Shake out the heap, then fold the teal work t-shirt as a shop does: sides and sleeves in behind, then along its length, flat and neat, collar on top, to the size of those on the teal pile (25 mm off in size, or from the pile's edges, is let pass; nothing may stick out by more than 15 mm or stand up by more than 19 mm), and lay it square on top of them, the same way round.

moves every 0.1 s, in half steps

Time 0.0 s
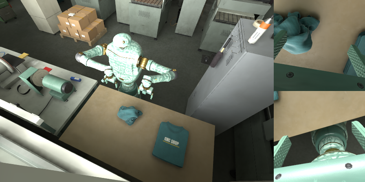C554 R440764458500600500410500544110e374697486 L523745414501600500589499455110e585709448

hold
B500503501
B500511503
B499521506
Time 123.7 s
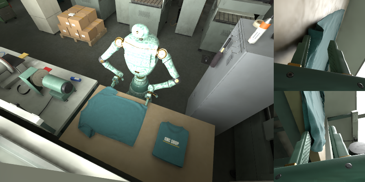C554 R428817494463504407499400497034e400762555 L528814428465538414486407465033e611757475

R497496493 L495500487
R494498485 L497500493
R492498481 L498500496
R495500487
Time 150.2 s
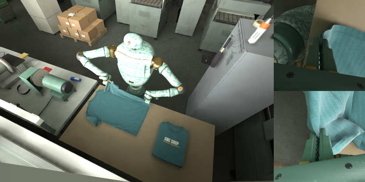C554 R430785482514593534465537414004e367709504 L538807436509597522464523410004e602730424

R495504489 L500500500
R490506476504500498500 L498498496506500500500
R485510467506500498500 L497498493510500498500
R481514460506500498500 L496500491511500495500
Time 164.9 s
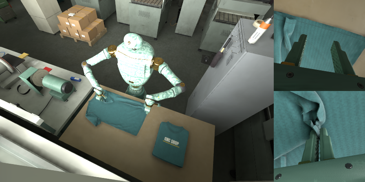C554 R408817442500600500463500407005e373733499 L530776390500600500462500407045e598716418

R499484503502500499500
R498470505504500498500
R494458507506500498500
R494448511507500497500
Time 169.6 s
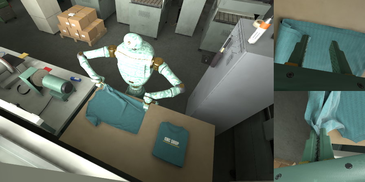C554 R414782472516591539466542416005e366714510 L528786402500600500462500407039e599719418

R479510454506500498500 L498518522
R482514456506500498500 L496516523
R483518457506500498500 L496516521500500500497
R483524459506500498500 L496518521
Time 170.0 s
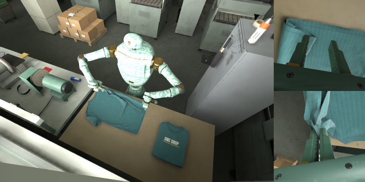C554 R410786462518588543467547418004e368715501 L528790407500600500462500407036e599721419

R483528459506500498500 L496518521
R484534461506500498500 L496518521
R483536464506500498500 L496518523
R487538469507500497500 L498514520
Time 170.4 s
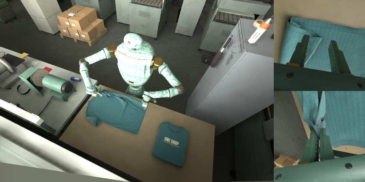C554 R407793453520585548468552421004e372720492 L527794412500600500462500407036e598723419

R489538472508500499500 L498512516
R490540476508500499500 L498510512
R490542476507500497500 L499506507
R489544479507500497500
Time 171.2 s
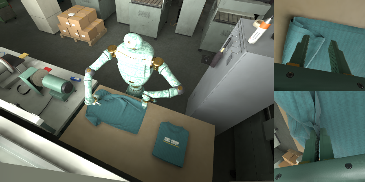C554 R403812444525577559471564429004e387734477 L526796414500600500462500407036e598725419

R498518496503500501500
hold
hold
hold
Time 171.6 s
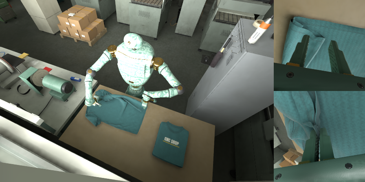C554 R403813444524577559471564429004e390736475 L526796414500600500462500407036e598725419

hold
hold
L496502502
L490506502504500498497
L479514502507500497500
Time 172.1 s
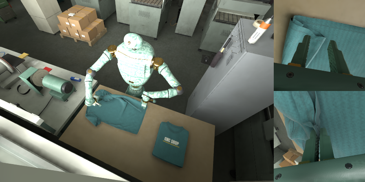C554 R403813444524577559471564429004e389736475 L525797414501600502462502407033e596725418

L472522501511500495500
L470528501513500495500
L470532501515500494500
L476536504517500493500
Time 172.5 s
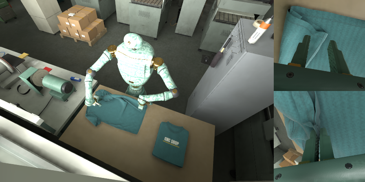C554 R403813444524577559471564429004e389736475 L518804414506599513463514408033e587729414

L481538506515500494500
L489540505509500496500
L495542504
L497540503
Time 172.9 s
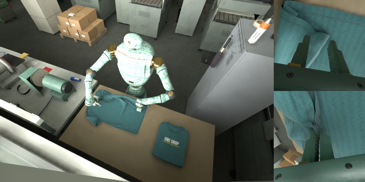C554 R403813444524577559471564429004e389736475 L516813415508598519463521409033e580734413

L499534503500500500500
L499524503
L501516502
hold
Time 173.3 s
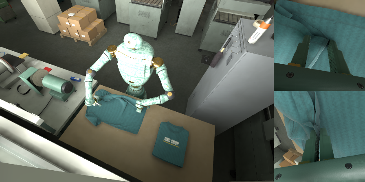C554 R403813444524577559471564429004e389736475 L516818415508598519463521409033e579738413

hold
L500498500501498502497
L500500500500498500509
L500500500500500500500
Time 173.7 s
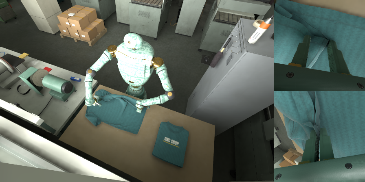C554 R403813444524577559471564429004e389736475 L516818415508598519464521409032e579738413

hold
hold
hold
L502498504500500500493
L502498504500500500490
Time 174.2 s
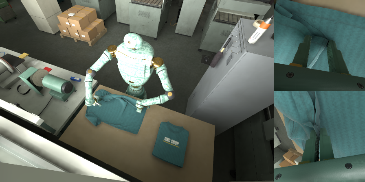C554 R403813444524577559471564429004e389736475 L516818415508598519463521409022e579738413

L502500504500500500490
L502500504500500500490
L502500506
L502500504500500500497
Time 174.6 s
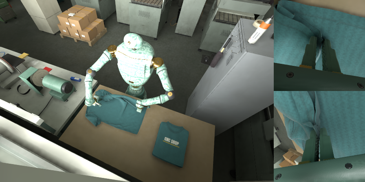C554 R403813444524577559471564429004e389736475 L516818416508598520463521409008e580738414

L502498504
L502498504500500500495
L502500504
L502500504
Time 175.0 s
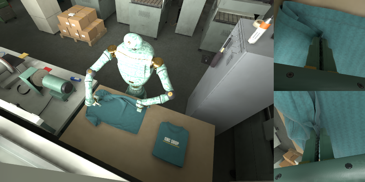C554 R403813444524577559471564429004e389736475 L516818416508598520463521409003e580738414

hold
L501500502
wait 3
R501494502 L503496501
R502486504496500502500 L506490500
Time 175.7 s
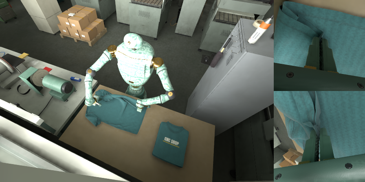C554 R403812444524577559471564429004e389736475 L517817417508598520463521409003e581738414

R503472507493500503500 L510482498
R505460511491500504500 L514476497
R509454516487500505500 L516470498
R510450520485500506500 L519468499
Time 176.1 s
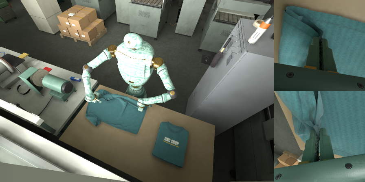C554 R404805446521582553469557424004e381729482 L519813416508598519463521409003e584735414

R512450523485500506500 L522468500
R512452525486500503500 L522470500
R512456525486500503500 L522474502
R513458527485500506500 L521476504498500501500
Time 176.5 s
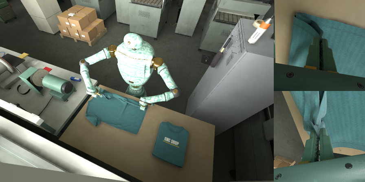C554 R407794452517589542467545417004e373722492 L525806416507598519463521409003e589730415

R517460532485500506500e476468542 L523476508
R519462536485500506500 L524476512497500499500
R518464538485500506500 L526478515497500499500
R519468540485500506500 L525482520498500501500
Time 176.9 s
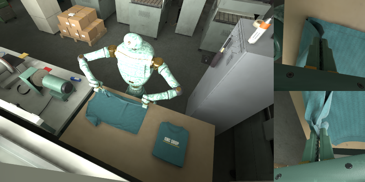C554 R411786460512595530465532412004e368716502 L530801419507598517463518409003e595727418

R518472540487500505500 L524484521
R516476534489500505500 L521486520
R512484525493500503500 L517490515500500500500
R508492514496500502500 L510494509
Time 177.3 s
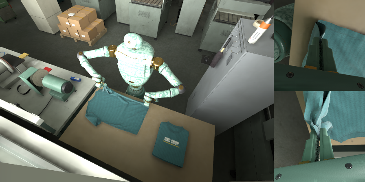C554 R414781467509597522464524410004e366713510 L534799422506598516463518409003e601725421

R503496507 L504498505
hold
hold
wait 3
R499498498 L499500498 B499500500
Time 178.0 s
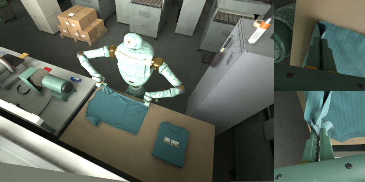C554 R414781467509597523464524410004e365713511 L534798423506598517463518409003e601725421

R498498494 L498500494 B497500500
R497500493 L497498493 B496500500
R496500491 L496498491 B494500500
R495498487 L495500487 B493500500
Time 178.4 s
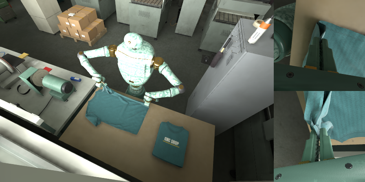C554 R414781467509597523464524410004e366713511 L534798423506598517463518409003e601725422

R494498485 L494500485 B492500500
R491500482 L492498481 B490500500
R491500482 L492498480498500501500 B489500500
R492498480 L492498480 B488500501
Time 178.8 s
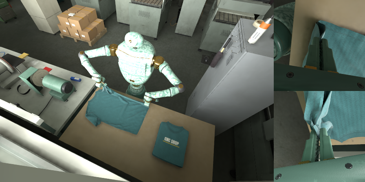C554 R414781467509597523464525410004e368713513 L534798422506598516463517409003e600725425

R490498476 L491500478 B487500501
R489500474 L489500474 B486501500
R488500475 L489498472 B485501500
R488498475 L489498472 B484500500
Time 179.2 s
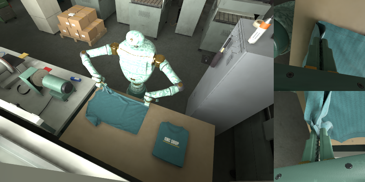C554 R414781467509597523464525410004e372713515 L534799422506598516463517409003e600725429

R489498472 L487500473 B484500500
R486500471 L486500471 B484500500
R486500471 L488500470 B484500501
R488498470 L488498470 B484500501
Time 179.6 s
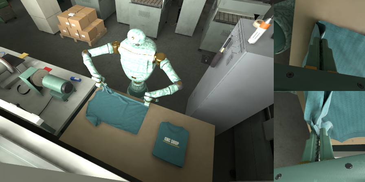C554 R414781467509597523464525410004e376713517 L534799422506599516463517409003e599726433

R488498470498502501500 L488498470 B483500500
R489500472 L489498472 B484500500
R488500475 L489498474 B484501500
R487500473 L489500472 B485501500
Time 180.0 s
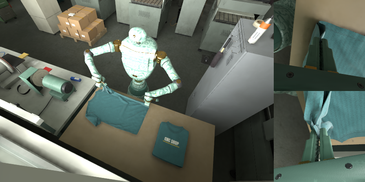C554 R414781467509597522463524410004e380714520 L534798422506599516464517408003e598726438

R489498474 L489500474500502500500 B486500500
R490498476 L490500476 B487500501
R489500479 L489500479 B487500500
R493500481 L493498481 B489500500
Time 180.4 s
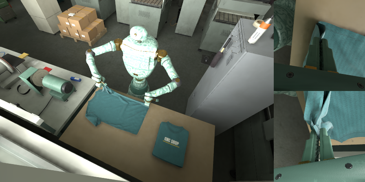C554 R414781467509597522463524410004e384714521 L534799422507599516463517409003e596727441

R493498483 L493498483 B490500500
R494498485 L494500485 B491500500
R495500487 L495500487 B492500500
R496500491 L496498489 B494500500
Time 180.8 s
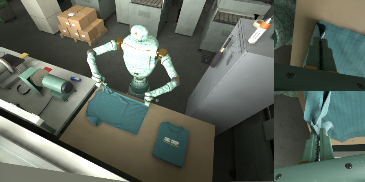C554 R414781467509597522463524410004e387714523 L534799423507599516463517409003e595727444

R497500493 L496498491 B496500500
R496500495 B497500500
L499500498
R500498500
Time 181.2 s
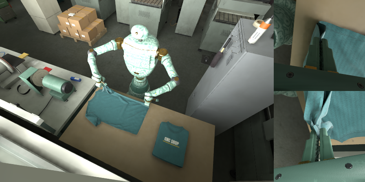C554 R414781467509597522463524410004e388714523 L534799423507599516463517409003e595727445

hold
hold
hold
hold
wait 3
